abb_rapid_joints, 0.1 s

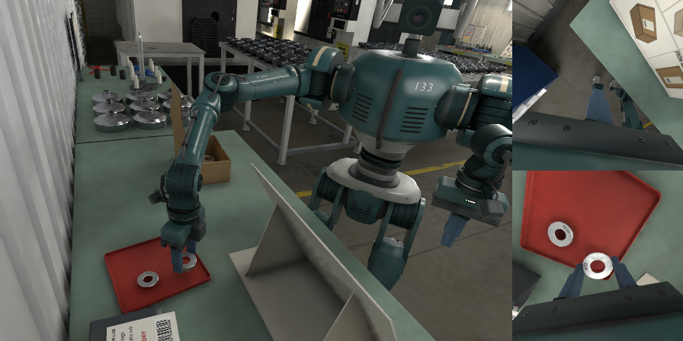R joints 86 35 -108 62 97 -69 105, 578 -288 902, 1 0 -100, -98 -19 -1, 50. L joints 102 58 -99 129 95 -86 71, 350 202 1050, 1 -1 -100, 0 -100 1, 0. Torso joints 464. Base. Camera 992 82 1454, -78 -39 -49, -50 86 9
T_ROB_R: MoveAbsJ [85.5,35.4,-108.4,61.8,96.8,-69.2,104.8], vmax, fine, tool0;
T_ROB_R: g_MoveTo 49.8;
T_ROB_L: MoveAbsJ [102.0,57.5,-99.3,128.9,95.2,-86.0,70.7], vmax, fine, tool0;
T_ROB_L: g_MoveTo 0.0;
Set_torso [463.7];
Set_base [0.0,0.0,0.0];

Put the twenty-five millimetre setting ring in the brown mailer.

T_ROB_R: MoveAbsJ [89.8,44.5,-108.6,76.3,94.3,-71.2,107.6], vmax, fine, tool0;
T_ROB_R: g_MoveTo 40.9;
T_ROB_L: MoveAbsJ [102.1,57.5,-99.3,129.0,95.2,-86.1,70.7], vmax, fine, tool0;
